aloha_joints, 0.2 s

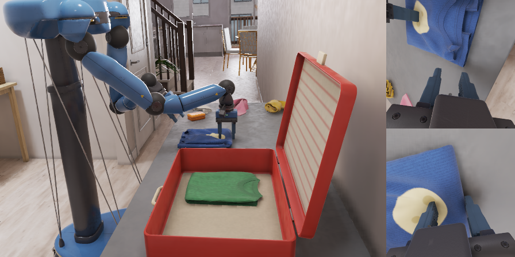R joints -22 40 64 0 -103 -68, 614 1 23, -1 0 -100, 100 0 -1, 50. L joints -38 -15 143 -21 -97 -61, 382 84 89, 59 0 -81, -81 0 -59, 34. Torso joints 602. Base. Camera 654 -1492 574, -12 94 -32, 99 11 -4
[-0.657, -0.266, 2.489, -0.370, -1.688, -1.059, 0.36, -0.384, 0.691, 1.109, 0.003, -1.805, -1.185, 0.53, 0.602, 0.000, 0.000, 0.000]

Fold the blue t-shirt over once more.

[-0.656, -0.265, 2.488, -0.369, -1.688, -1.060, 0.36, -0.384, 0.681, 1.122, 0.002, -1.797, -1.185, 0.45, 0.602, 0.000, 0.000, 0.000]
